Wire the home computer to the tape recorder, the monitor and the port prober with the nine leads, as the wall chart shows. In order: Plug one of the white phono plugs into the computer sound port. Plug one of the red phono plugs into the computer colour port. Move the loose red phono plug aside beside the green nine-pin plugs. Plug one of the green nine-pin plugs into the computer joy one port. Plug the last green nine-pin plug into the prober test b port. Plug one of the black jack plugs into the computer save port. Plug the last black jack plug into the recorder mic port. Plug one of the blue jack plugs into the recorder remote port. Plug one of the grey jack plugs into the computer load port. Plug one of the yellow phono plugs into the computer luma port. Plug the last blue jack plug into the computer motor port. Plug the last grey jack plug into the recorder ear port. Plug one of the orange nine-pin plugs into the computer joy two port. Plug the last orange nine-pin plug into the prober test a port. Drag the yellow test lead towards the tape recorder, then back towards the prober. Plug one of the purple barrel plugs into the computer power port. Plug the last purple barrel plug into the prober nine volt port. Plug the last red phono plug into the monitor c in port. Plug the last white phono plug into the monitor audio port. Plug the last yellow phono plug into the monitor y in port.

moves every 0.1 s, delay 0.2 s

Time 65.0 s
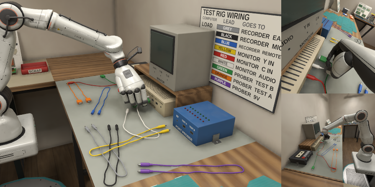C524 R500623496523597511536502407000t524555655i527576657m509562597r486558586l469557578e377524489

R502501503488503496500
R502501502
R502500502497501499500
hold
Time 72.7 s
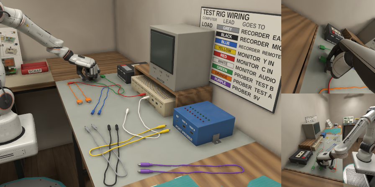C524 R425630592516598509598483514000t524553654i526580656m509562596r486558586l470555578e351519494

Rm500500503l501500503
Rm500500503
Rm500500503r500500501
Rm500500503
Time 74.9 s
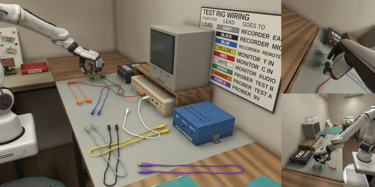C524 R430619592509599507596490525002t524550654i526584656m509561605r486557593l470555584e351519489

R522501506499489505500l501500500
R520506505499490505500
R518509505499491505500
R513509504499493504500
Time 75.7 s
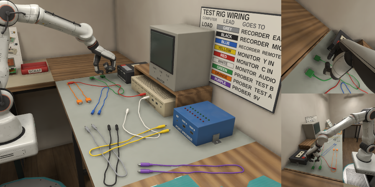C524 R446622598491600502585506552003t524549655i526584657m509561605r486557594l470555585e363522500

hold
R499498499
hold
hold
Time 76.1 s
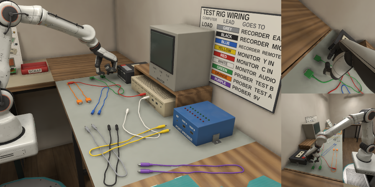C524 R446623598490600501584508553003t524549655i526584657m509561605r486557594l470555585e364522501

hold
R497503502500499500500
R495507506
R494511508500499500500
R494511508501499500500
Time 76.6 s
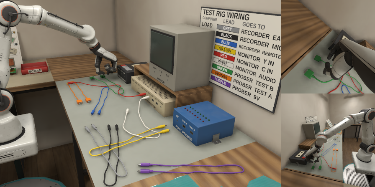C524 R445624599490600501584508554003t524549655i526584657m509561605r486557594l470555585e364523502

R495511505
R497509503
R498507502
R499505501
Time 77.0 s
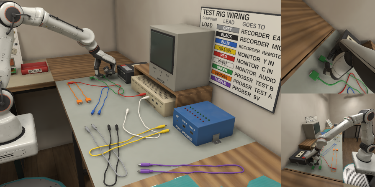C524 R443629603490599501583508555003t524549655i526584657m509561605r486557594l470555585e365524504

hold
R499502499
hold
Ri499502501
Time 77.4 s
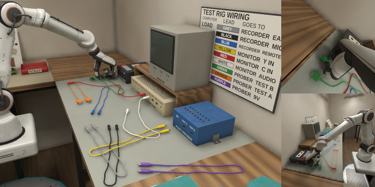C524 R443631603491600502583507555002t524549655i526583656m509561605r486557594l470555585e366524505

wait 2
Rt500505500i500497501
Ri500496501
Rt500505500
R498502498t500504500i501495500
Rt500504500i501495500
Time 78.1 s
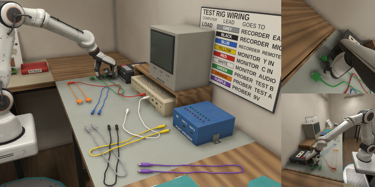C524 R443631604491600502583507555000t524553655i526581657m509561605r486557594l470555585e366524505

Ri500495500
Rt500501499i500499500
Rt501505497i501495498m500500497r500500497l500500498
Rt501508496i501492496m500499495r500500496l501500496
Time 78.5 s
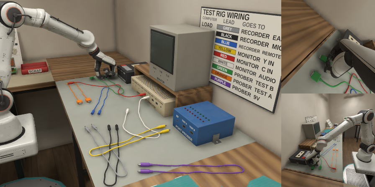C524 R443631604491600502583507555000t524556655i526578657m509561605r486557594l470555585e366524505

Rt501509496i501491496r500500496
R498499498m500500495r499500496l501501496
R498494498t501505497i501495497m500500495r499500496l501501496
R499488498t501503499i501497499m500500495r500500496l500501497
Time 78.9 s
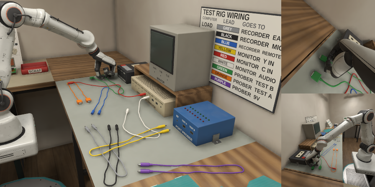C524 R443631604490600502583507555000t524557654i526577656m509561601r486557590l471555581e366524505

R501483498t501503498m500501497r500501497l500501498
R501483496m499502500r500502499
R501484495
R502486495l500500501
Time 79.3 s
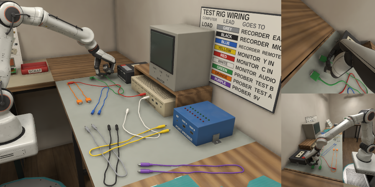C524 R443625603490600502583507555000t525556655i527578657m509562595r486558585l470557577e364523503

R502488496m500500499r499501499l500500499
R501492497m500500498r499501498
Rm500500498r500501497l501501498
Rm500500498
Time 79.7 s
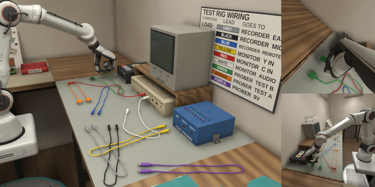C524 R444621602490600502583507555000t525556655i527578657m509563595r486559584l469557576e363522501

hold
hold
R503495491500502500500
R507491482500505499500
R512488469501511499500
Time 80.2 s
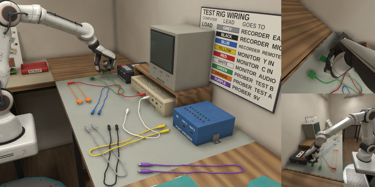C524 R444620600490599502584507554000t525556654i527578657m509563593r486560583l470558575e363522501

R516488459502517499500
R519488453502521498500
R519488450502523498500
R519487450501524498500m500500501r500500501
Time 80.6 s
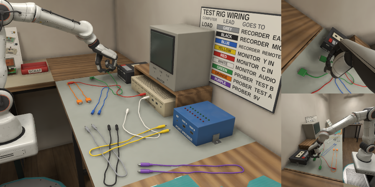C524 R451615585493600507594504533000t525556654i527577657m509563593r486560583l470558575e358520493

R520487449501524498500m500500502l500499501
R521489449501524498500m500500503r500499502l500499502
R520491449501524498500
R520493449501524497500m500500502r500499502l501500502
